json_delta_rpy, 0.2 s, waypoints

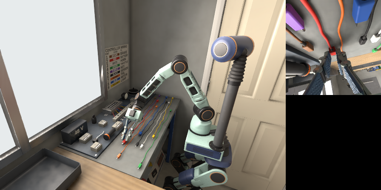R 443 304 30, 0 77 -63, -100 0 0, 16. Base. Camera 47 1017 678, 35 -85 -40, -92 -39 3

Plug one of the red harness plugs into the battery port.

{"arm": {"position": {"x": 0.9, "y": -2.3, "z": 8.5}, "rotation": {"roll": -0.7, "pitch": -0.7, "yaw": 1.5}, "grip": 0.00}, "base": {"forward": -0.1, "left": 0.1, "turn_left": 0.0}}
